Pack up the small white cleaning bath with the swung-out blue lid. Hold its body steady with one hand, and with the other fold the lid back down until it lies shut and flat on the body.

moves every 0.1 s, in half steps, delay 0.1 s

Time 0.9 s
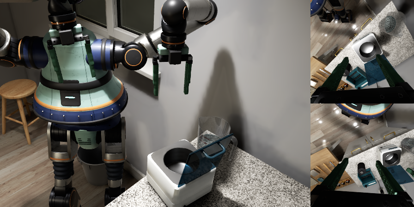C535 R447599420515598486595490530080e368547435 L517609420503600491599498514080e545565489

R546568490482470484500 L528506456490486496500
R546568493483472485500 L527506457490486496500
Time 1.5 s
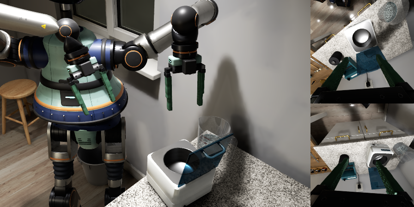C535 R463622416537590476577485562080e370553428 L526610406509598481596497529080e544564484

R545566494482470484500 L528504456488488495500
R545564494483472485500 L530504457487488497500
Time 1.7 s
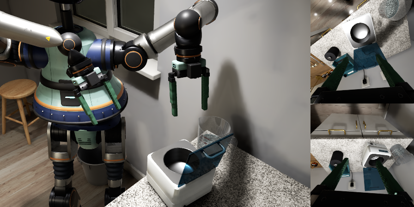C535 R468629415545586475568485572080e373556425 L529611401511597478594497534080e544563482

R545566497483472485500 L530506457489486498500
R546568496483470485500 L530506457490486496500
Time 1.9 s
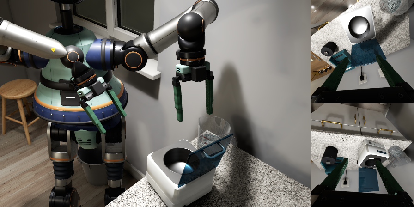C535 R473636415552582475559487580080e376559423 L533611396514596474592497539080e543563480

R544568496485470484500 L528504456490486496500
R544566496485470484500 L528504456490488496500
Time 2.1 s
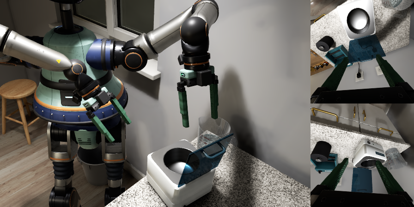C535 R478644414559577477549489587080e380562421 L536612392516594472590497544080e543562478

R545564494482470484500 L530504457490488496500
R546564496482472484500 L528504458490488496500
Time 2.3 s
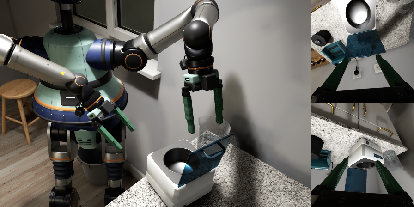C535 R483651414566573480537492592080e383569417 L539613387519593469588498548080e542561475

R538556496485476487500 L525504463491488498500
R530542497488482489500 L519504472491490498500
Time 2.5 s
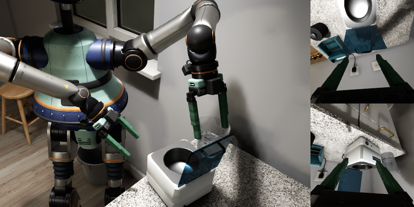C535 R488659413571568482527497596080e385579413 L542613382522592467585499552080e542561473

R517524496492490493500 L512502484
R507510498497496497500
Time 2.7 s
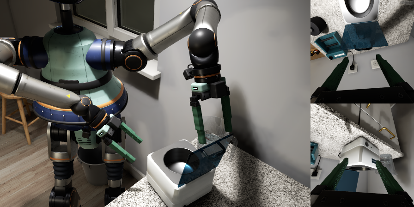C535 R490663413574565484521500598080e385587411 L544614379523591465583500555080e541560471

hold
hold
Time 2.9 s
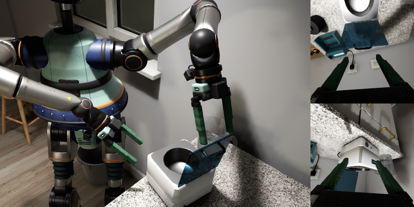C535 R491663413575564485520500598080e385590410 L544613379523591465583500555080e541560470

hold
hold
R515512495 L502510501
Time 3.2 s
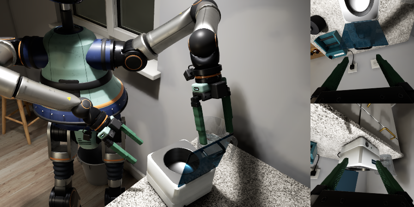C535 R491663413575564484520500598080e385590410 L544613379523591465584500555080e541561470

R532526488e533514508 L504524501
R546540484 L508536499
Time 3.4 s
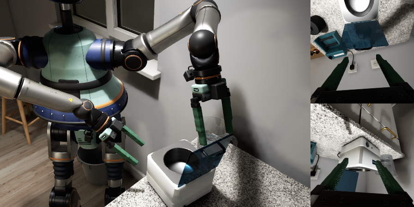C535 R493665412575564485520500598080e387591410 L545615379523591465584500555080e541561470

R551546484 L508542499
R545538489e536550508 L507544495
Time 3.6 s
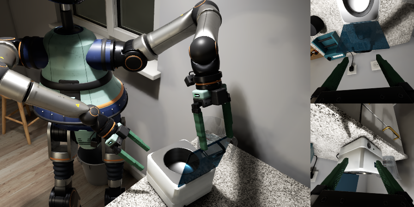C535 R498670410575564485520500598080e392593411 L546619379523591465584500555080e542562470

R531526492500500500497e519546503 L509542492
R515514495 L507532492
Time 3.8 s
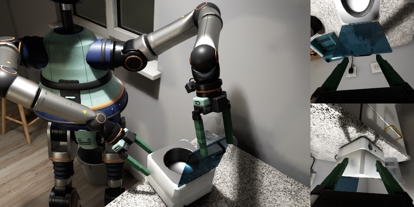C535 R503674409575565485520500598079e397598412 L546624378523591465584500555080e543564470

R507506498500500500497 L505522494
L503510497
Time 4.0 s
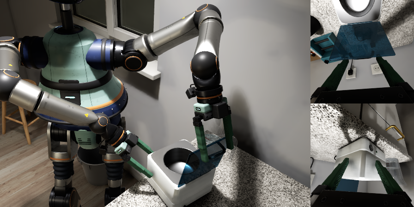C535 R504675408575565485520500598074e398601413 L547627378524591465584500555080e544565469

R500500500501500498497
hold
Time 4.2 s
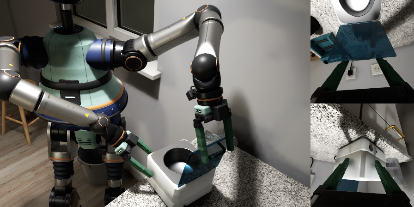C535 R504675408575565485520500598073e398601413 L548628377524591465584499555080e544565468

R503500500500500500497
hold
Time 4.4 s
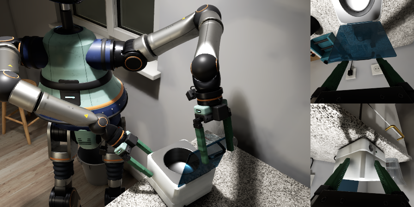C535 R504675408575564485520499598071e398602413 L547628377524591465584499555080e544565468

hold
L492498512
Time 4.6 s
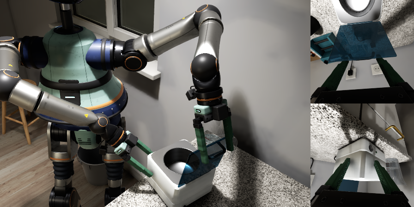C535 R504675408575565485520500598070e398601413 L547628377524591465584499555080e544565468

R503500500498500499500 L485498524500498500497
L485498527
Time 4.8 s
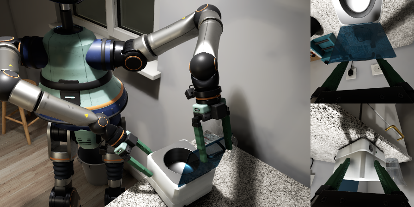C535 R504675408575565485520500598070e398601413 L546628379524591465583500555080e544565469

L488500519
L492500512502500501497
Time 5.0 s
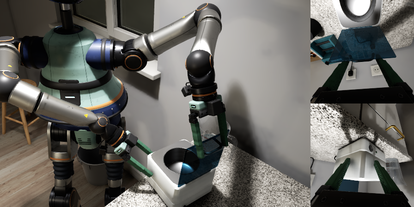C535 R504675408575564485520500598070e397602412 L544627382524591465583500556077e544565471

L496500507
L496500507502500501497
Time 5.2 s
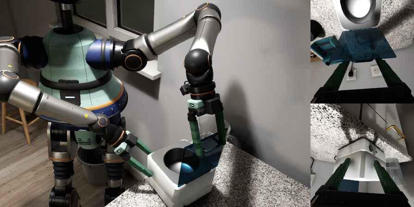C535 R504675408575564485520500598070e397602412 L544627383523591465583500556074e545565472

L495500509
L491498513503500503497
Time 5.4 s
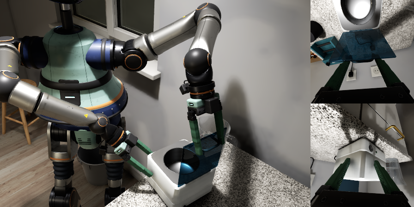C535 R504675408575564485520500598070e397602412 L543627384523591466583500556071e545565473

L487500521505500504500
L478502534507500504497
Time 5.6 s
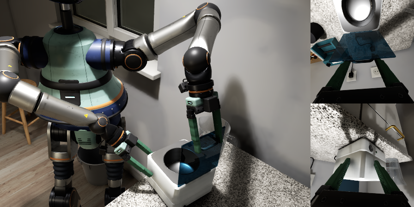C535 R504675408575564485520500598070e397602412 L542627385522592467583500556068e545565474

L470506546510500506500e499496523
L463514558512500508500
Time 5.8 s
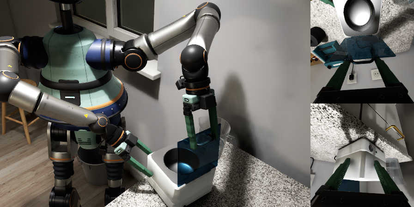C535 R504675408575564485520500598070e397602412 L539628390521593469583500555067e545565476

L458524567513500509500
R503500500500500500497 L458536567515500510500
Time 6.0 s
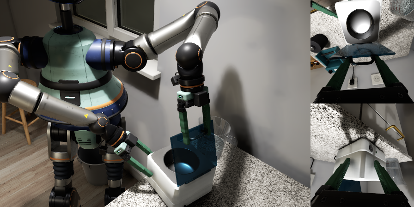C535 R504675408575564485520500598070e397602412 L534629396518595473583500555067e545565479

R503500500500500500496 L458546567518500510500
R503498500500500500509 L463558561518500510500
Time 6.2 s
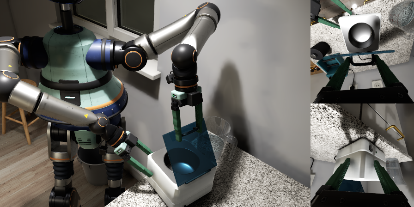C535 R504675408575564485520500598067e397602412 L530634403514597479583500556067e546567482

R504498501500500500497 L467562553516500512500
L475564544515500510500e507514495
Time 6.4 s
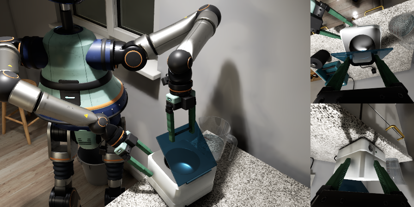C535 R504675408575564485520500598068e398602413 L526641409510598485583500556067e547569483

L478564534515500510500
L483556525513500509500
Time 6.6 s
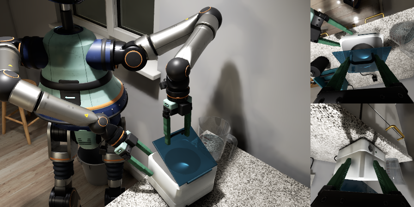C535 R504675408575565485520500598064e398601413 L523648413507599489583500556067e548571483

R503500500498500499497 L488548519512500508500
L492538515509500505500
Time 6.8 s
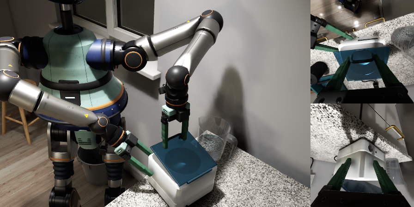C535 R504675408575565485520500598063e398601413 L522654415504600494583500556067e549573481

L494528510507500504500
L495522509506500505500
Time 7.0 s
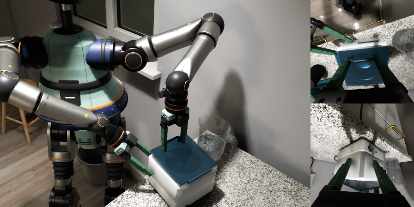C535 R504675408575564485520500598062e397602412 L521658416503600496583500556067e550574479

L496514507
hold
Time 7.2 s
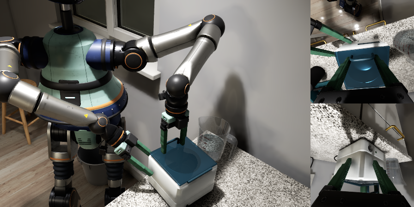C535 R504675408575564485519500598062e397602412 L521660416502600497583500556067e551576478

hold
L496502507
hold
R503500500500502500518 L496502507503500503513
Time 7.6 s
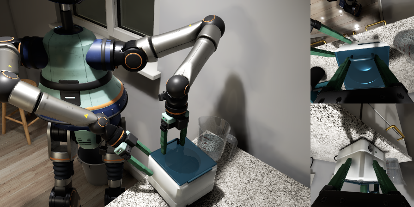C535 R504675408575564485519500598062e397602412 L521660416502600497583500556067e551576478

hold
hold
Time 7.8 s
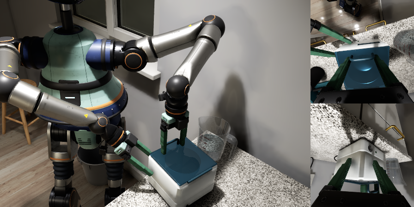C535 R504675408575564485520500598062e397602412 L521661417502600498583500556071e551576478

hold
R497498500 L501496498
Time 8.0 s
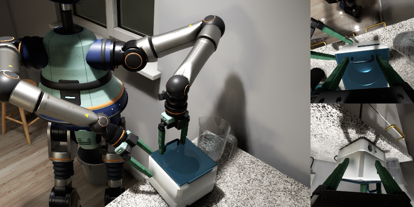C535 R504675408575564484520500598080e398602413 L521661418501600498583500556080e551576478

R485488502e481500491 L501480498
R472474505e459502483 L500460500
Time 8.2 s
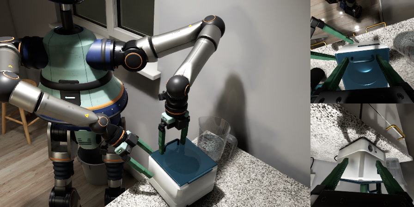C535 R504675408575564484520500598080e397602412 L521660417501600498583500556080e551576478

R455458506 L498438499
R444448509 L500422500
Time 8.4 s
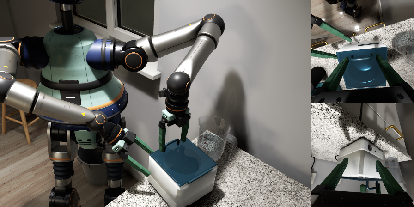C535 R501672409575564484520500598080e393602411 L521656417501600498583500556080e550574479

R440440511 L502412501
R443436511 L500408500
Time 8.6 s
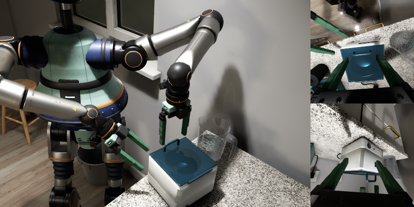C535 R495666410575564484520500598080e386599409 L521647417501600498583500556080e549572482

R452440509 L498416499501500498500
R465452507e466444508 L499436502e482474505
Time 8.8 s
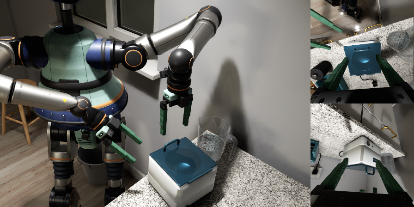C535 R488659411575564484520501598080e380593408 L521637417501600498583501556080e548569484

R480470504e482460508 L502464501e486482504
Re495484503 L500488500
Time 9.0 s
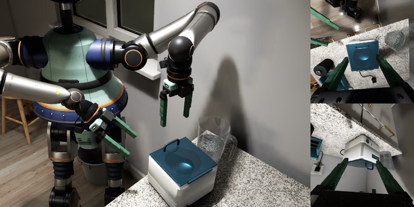C535 R485654412575564484520500598080e376588409 L520629418501600498583500556080e546566485

hold
hold
